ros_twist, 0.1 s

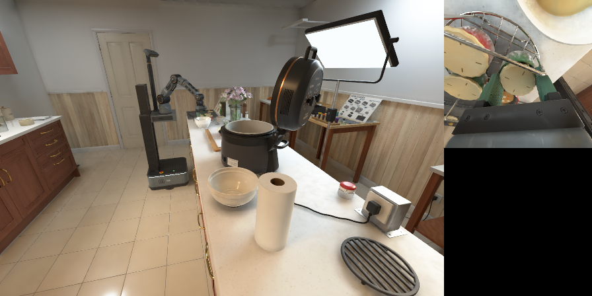R 442 -345 83, 0 0 -100, -82 -57 0, 60. Base. Camera 204 -2320 545, 21 89 -40, 97 -24 -1

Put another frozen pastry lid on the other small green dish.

twist: {linear: {x: 0.000, y: -0.001, z: -0.005}, angular: {x: 0.00, y: 0.00, z: 0.00}}
gripper: {position: 0.077}
cmd_vel: {linear: {x: 0.000, y: 0.000}, angular: {z: 0.00}}
